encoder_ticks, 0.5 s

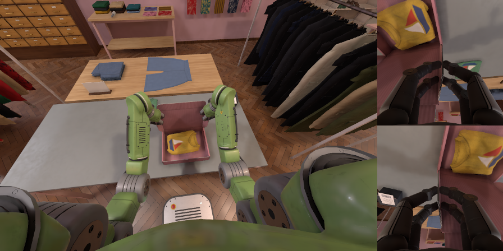R joints -1 -8 51 86 131 139 27, 547 -174 241, 35 7 -93, -22 98 -1, 0, tips 18 -9 145, 18 5 144, -18 7 145, -18 -7 145. L joints -9 -10 55 83 132 134 37, 549 117 243, 37 -8 -93, 23 97 1, 0, tips 19 11 146, 18 -4 144, -18 -8 146, -18 7 145. Torso joints 792. Base. Camera 104 -9 826, 55 -7 -83, -12 -99 0
2039,1953,2631,3027,3541,3625,2356,0,18,-9,145,18,5,144,-18,7,145,-18,-7,145,1944,1936,2674,2987,3544,3571,2468,0,19,11,146,18,-4,144,-18,-8,146,-18,7,145,792,0,0,2048

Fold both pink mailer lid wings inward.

1973,1955,2597,3070,3456,3605,2573,0,18,-1,141,18,-2,141,-18,-7,137,-18,5,139,1879,1946,2644,3013,3452,3564,2678,0,19,3,143,19,1,142,-18,2,141,-17,-1,142,792,0,0,2048
